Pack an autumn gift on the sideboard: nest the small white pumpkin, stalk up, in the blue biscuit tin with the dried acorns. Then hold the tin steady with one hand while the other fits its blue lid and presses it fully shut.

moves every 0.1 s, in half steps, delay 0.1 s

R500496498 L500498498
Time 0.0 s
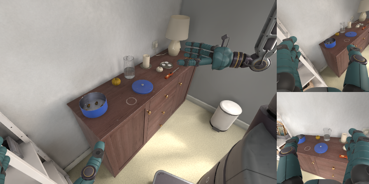C542 R572590433410511542543509590202t500381732i537616735m500616735r463616735e644469403 L446588289476515596594527520202t500620732i537383734m500383734r463383734e453466192

Ri500504499r500504499
R502496496i500517493r500517493
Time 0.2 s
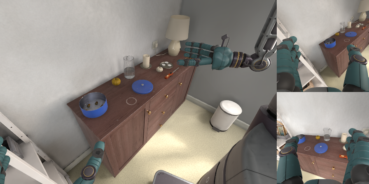C542 R572590433410511542543509590202t500381732i537617734m500616735r463617734e644469403 L445588289476515596594527520202t500620732i537383734m500383734r463383734e453466192

R502496496i500527487r500527487 L502496496
Ri500531483r500531483
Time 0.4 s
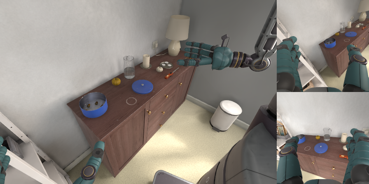C542 R572590433410511542543509590202t500381732i537633728m500616735r463633728e644469402 L445588289476515596594527520202t500620732i537383734m500383734r463383734e453466192

Ri500522486r500522486
Ri500520485r500520485
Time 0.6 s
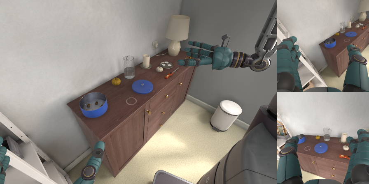C542 R572590433410511542543509590202t500381732i537651718m500616735r463651718e644469402 L446588289475515596594527520202t500620732i537383734m500383734r463383734e453465192

Ri500514489r500514489
hold
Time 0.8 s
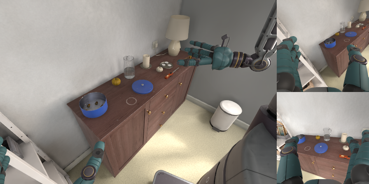C542 R572590433410511542543509590202t500380732i537662709m500616735r463662709e644469402 L445588289476515596594527520202t500620732i537383734m500383734r463383734e453466192

Rt500501500
R498500506498502498500t500506500m500494500
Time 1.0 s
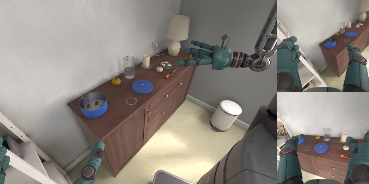C542 R572590433410511542543509590202t500381732i537663708m500616735r463663708e644469402 L445588289476515596594527520202t500620732i537383734m500383734r463383734e453466192

R493506520496506492500t500511500m500489500
R489514540490510486500t500511500m500489500
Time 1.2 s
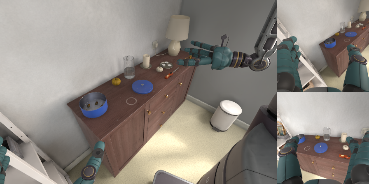C542 R571591435411513544545510589195t500387732i537663708m500610735r463663708e642468403 L446588289475515596594527520202t500620732i537383734m500383734r463383734e453466192

R485520554487514480500t500510499m500489499
R480524563485518476500t500507499m500489499
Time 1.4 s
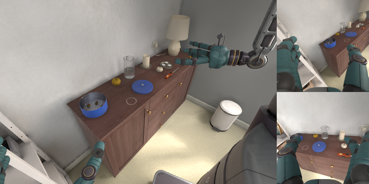C542 R569595443415523547551511585177t500395732i537663708m500600735r463663708e639464402 L445588289475515596594527520202t500620732i537383734m500383734r463383734e453466192

R480526565483520474500t500506500m500489500
R482524566483520474500t500506500m500488500
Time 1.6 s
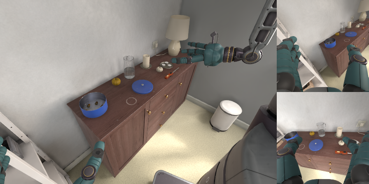C542 R568598448419531550556512582169t500397732i537663708m500595734r463663708e633459402 L445588289475515596594527520202t500620732i537383734m500383734r463383734e453466192

R482522564483518474500t500507500m500487500
R482522562485518474500t500508500m500488500
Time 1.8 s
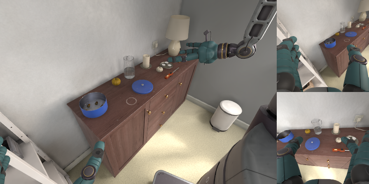C542 R566601455425540553561512578157t500401732i537663708m500587734r463663708e628455401 L445588289475515596594527520202t500620732i537383734m500383734r463383734e453466192

R482522562485518474500t500509500m500488500
R482522562485518474500t500509500m500488500
